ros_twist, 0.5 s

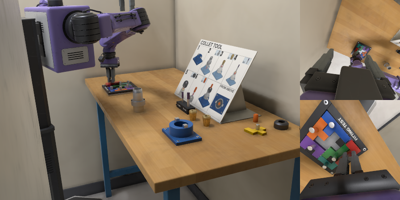R 359 151 909, 0 0 -100, -70 72 0, 12. L 541 240 1272, 0 0 -100, 0 -100 0, 94. Base. Camera -405 -1316 1333, 54 78 -32, 81 -58 -4

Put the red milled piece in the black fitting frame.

right_twist: {linear: {x: 0.001, y: 0.000, z: -0.021}, angular: {x: 0.00, y: 0.00, z: 0.00}}
right_gripper: {position: 0.000}
left_twist: {linear: {x: 0.000, y: 0.000, z: 0.000}, angular: {x: 0.00, y: 0.00, z: 0.00}}
left_gripper: {position: 0.094}
cmd_vel: {linear: {x: 0.000, y: 0.000}, angular: {z: 0.000}}
